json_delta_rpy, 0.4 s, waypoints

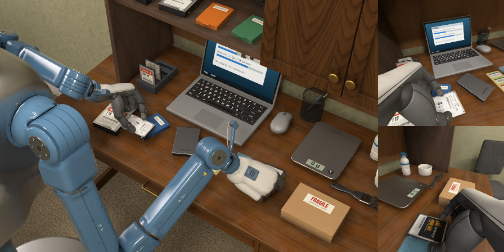R 568 -578 781, 47 4 -88, 7 -100 -1, 43, tips 21 21 177, 22 105 178, 9 64 89, -15 61 79, -31 59 72. L 501 -103 849, 3 -45 -89, -100 -8 1, 28, tips 22 -32 176, 23 -99 178, 9 -64 90, -14 -61 80, -32 -59 72. Camera -465 -1047 2204, 56 42 -72, 58 -82 -3

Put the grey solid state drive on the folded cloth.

{"right": {"position": {"x": -0.3, "y": 0.0, "z": 0.1}, "grip": 0.40, "thumb": {"thumb_x": 0.0, "thumb_y": -6.6, "thumb_z": 0.0}, "index": {"index_x": -0.1, "index_y": 13.7, "index_z": 0.0}, "middle": {"middle_x": 0.0, "middle_y": -1.6, "middle_z": 15.0}, "ring": {"ring_x": 0.5, "ring_y": -3.7, "ring_z": 13.3}, "little": {"little_x": 1.1, "little_y": -2.9, "little_z": 8.4}}, "left": {"position": {"x": 0.1, "y": -1.1, "z": 0.6}, "grip": 0.09, "thumb": {"thumb_x": 1.6, "thumb_y": -23.5, "thumb_z": -5.6}, "index": {"index_x": 2.1, "index_y": 22.3, "index_z": -6.4}, "middle": {"middle_x": 0.0, "middle_y": 1.0, "middle_z": 1.3}, "ring": {"ring_x": -0.2, "ring_y": -0.2, "ring_z": -0.2}, "little": {"little_x": 0.9, "little_y": -0.1, "little_z": 0.8}}}
